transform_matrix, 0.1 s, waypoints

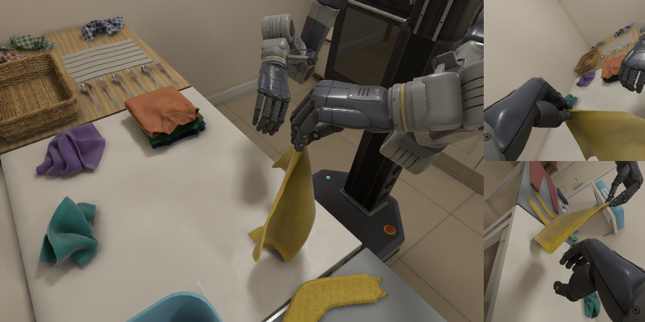R 467 -27 933, 42 9 -90, 38 89 26, 34, tips 15 23 124, 21 71 125, 4 71 125, -13 72 122, -28 74 110. L 563 181 1095, 24 -38 -89, -47 76 -45, 0, tips 16 -40 125, 21 -54 127, 4 -48 124, -12 -47 121, -28 -49 109. Base. Camera 853 434 1415, -39 -58 -71, -83 56 0
right matrix: -0.825 0.379 0.420 0.467 0.452 0.888 0.085 -0.027 -0.341 0.260 -0.903 0.933; gripper: 0.034; thumb: 0.015 0.023 0.124; index: 0.021 0.071 0.125; middle: 0.004 0.071 0.125; ring: -0.013 0.072 0.122; little: -0.028 0.074 0.110
left matrix: -0.847 -0.475 0.240 0.563 -0.532 0.756 -0.382 0.181 0.000 -0.451 -0.892 1.095; gripper: 0.000; thumb: 0.016 -0.040 0.125; index: 0.021 -0.054 0.127; middle: 0.004 -0.048 0.124; ring: -0.012 -0.047 0.121; little: -0.028 -0.049 0.109
base: 0.000 0.000 0.000

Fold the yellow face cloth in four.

right matrix: -0.823 0.386 0.416 0.467 0.457 0.885 0.083 -0.027 -0.336 0.259 -0.906 0.933
left matrix: -0.944 -0.293 0.150 0.590 -0.329 0.849 -0.413 0.177 -0.007 -0.439 -0.898 1.150; thumb: 0.022 -0.088 0.096; index: 0.018 -0.024 0.112; middle: 0.005 -0.038 0.118
